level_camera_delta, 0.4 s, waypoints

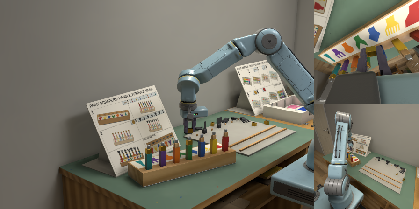R 118 524 1592, -1 100 7, 97 0 25, 20. Base. Camera 1526, 0 26 97, 100 0 0

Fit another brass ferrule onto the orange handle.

R455473409502470501480 B500500500
